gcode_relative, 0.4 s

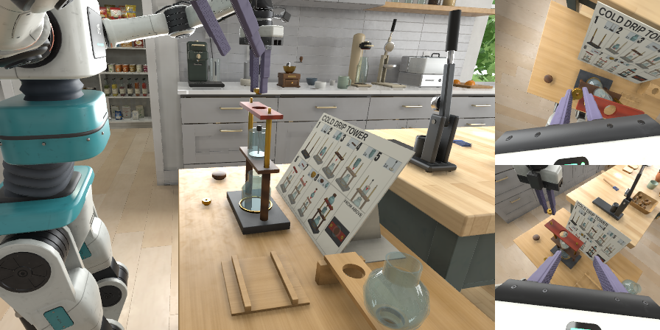R 421 -194 453, 53 32 -79, 52 -86 0, 80. L 552 57 346, 1 1 -100, 42 -91 0, 26. Base. Camera 245 -810 448, 29 89 -35, 95 -30 3

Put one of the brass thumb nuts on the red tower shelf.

T2 G91 G1 X-31.4 Y-26.0 Z1.2 A-0.1 B0.1 C2.9 S17.4
